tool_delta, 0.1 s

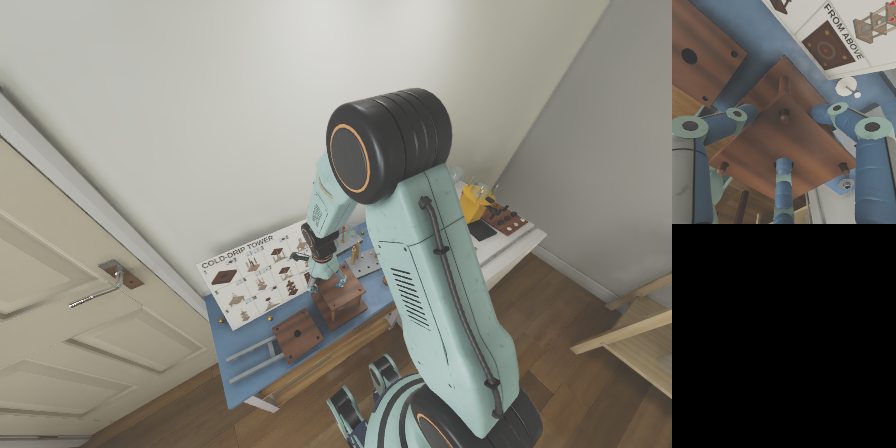R -36 673 372, 2 100 0, 69 -1 72, 63, tips 0 -38 145, 33 20 146, -37 21 146. Base. Camera 811, 0 73 69, 100 0 0

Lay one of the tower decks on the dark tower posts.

R500500501500500500506t500497500i503502500m498501500 B500500500
